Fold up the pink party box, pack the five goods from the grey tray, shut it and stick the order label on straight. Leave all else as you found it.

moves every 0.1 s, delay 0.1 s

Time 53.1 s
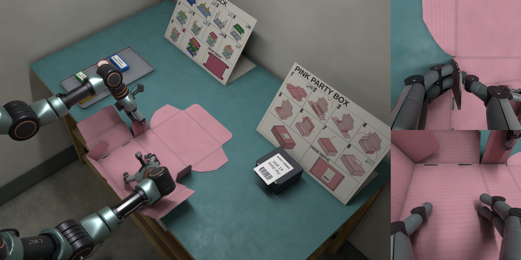C552 R450804444457564564578492562077t500453646i512546647m488548646e420752352 L450795488536593490559470425004t500511645i512489647m488490647e367739444

Rm500496501 Lt500499500i500506500m500501500
Rt500501500 Lt500497499i500502499m500504498
Lt500493496i500505497m500507496
Lt500488494i500507496m500510496
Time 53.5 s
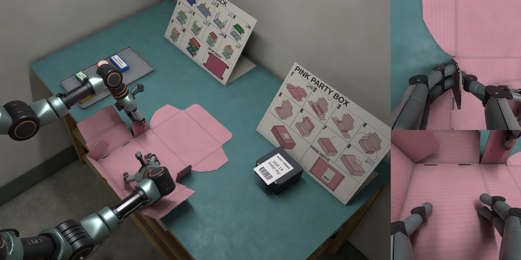C552 R450804444457564564578491562077t500452645i512546647m488547646e419752352 L450795488536593490559470425000t500509646i512492647m488492647e367739444

Rm500496501 Lt500487494i500508496m500510496
hold
Rm500495501 Lt500489495
L499498498
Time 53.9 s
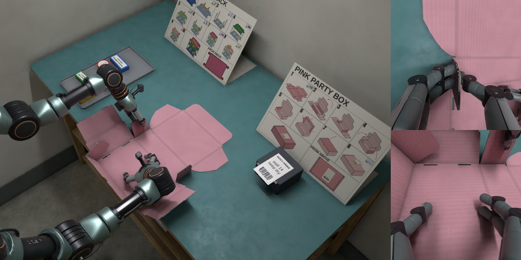C552 R450804444457564564578491561077t500452645i512546647m488547647e419752351 L450795488536593491559470425000t500508645i512492646m488493647e367739444

Rt500502500 L497495495501500499500
L493493491503500497500
L490492489504499495500
L488493486506498493500
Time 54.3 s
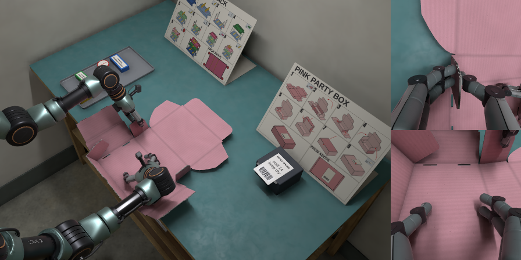C552 R450804444457564564578491561078t500451645i512546647m488546647e419752351 L448793486539592494558470424000t500508645i512493646m488492647e363745439

Rt500504500 L486494484509498490500
L484496481510498489500i500506498m500512495
Rt500505501 L482498480509498490500
Rm500500501 L481501479506498493500
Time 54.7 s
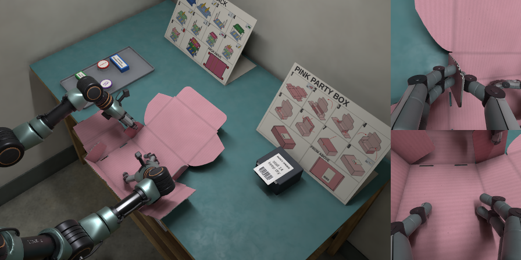C552 R449804444457564564578490562074t500452645i512546647m488541647e419752351 L442791480552585508556473422000t500509646i512493646m488492648e351756426

Rm500503501 L481506481
Rm500505500 L482511482
Rm500506500 L484516484498501502500
Rm500507500 L485520486
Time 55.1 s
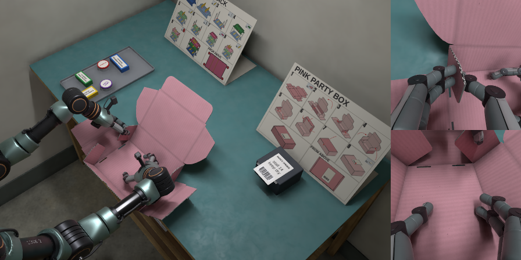C552 R449804444456564564578491562072t500454646i512546647m488541646e419752352 L435792473555582511556473422000t500509646i512493645m488493647e343759417

Rm500507501 L487522488497501503500
Rt500501500m500508501 L490520491t500487494i500504499m500509496
Rt500499500m500508501 L495515495
Rm500509501
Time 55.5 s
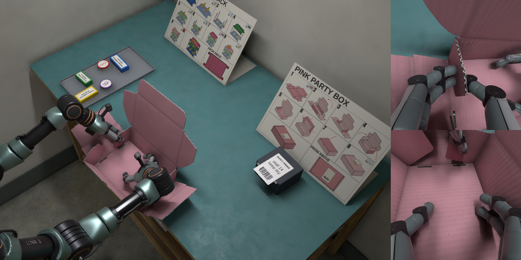C552 R449804443456564564578491562072t500455646i512546647m488543646e420752352 L431796470554583510556473422000t500510646i512494645m488494647e340761415

hold
Rt500498500m500510500
Rm500511500 Lt500480489i500508497m500513493
Rt500497500m500512500 L501508500498501501500t500472483i500515494m500520489
Rm500512500 L500509500500501499500t500472482m500521489
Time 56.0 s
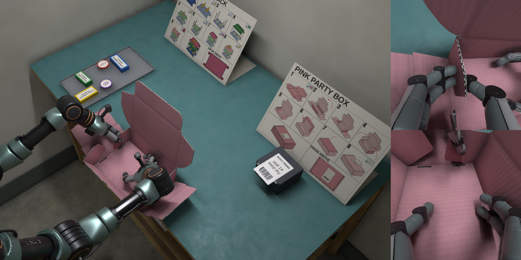C552 R449804443457564564578491562073t500455645i512546647m488543646e419752352 L431796470554583510556473422000t500509645i512494645m488494646e340761414

Rt500496500m500512500 L499510498505501496500t500472482i500516494
R501503497t500490500i500506500m500516499 L498512496508501494500m500520489
R501490495t500483500i500511500m500522498 L498512495509501493500
R503473493t500481500 L498511496508501494500
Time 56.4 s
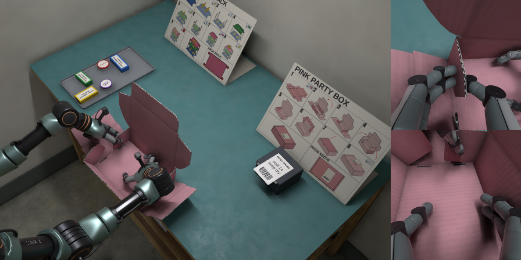C552 R449804443457564563578492562085t500450646i512549647m488555647e419752351 L431797469561578516553475419000t500509645i512494645m488494646e336762411

R505457491t500492500 L499509497504501497500
R506452486500500499500t500501500m500504499
R507452482499500499500t500504500m500501500
R508461475497500497500t500503500m500492502
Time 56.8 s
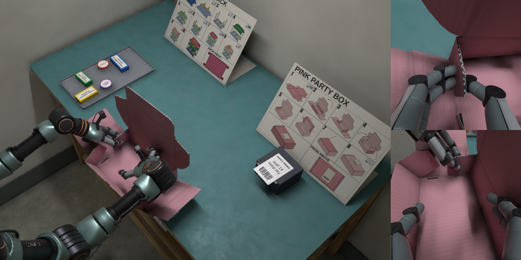C552 R452784437458566563578492561105t500440646i512557647m488569645e417754348 L431798469565574520552477417000t500509645i512494645m488494646e333762406

R510473465494500493500m500490502
R510484456492500489500m500491501
R510491452490499487500
R510494450489499486500
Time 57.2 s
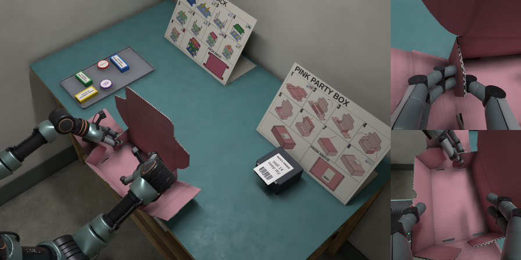C552 R456776420468577555577487562099t500441646i512557647m488559646e417757340 L431798469565574520552478417000t500509645i512494645m488494646e332762406

R510495450489500486500m500499500
R511496448489500486500
R511496449489500486500
R515498452489500487500 Li500514494
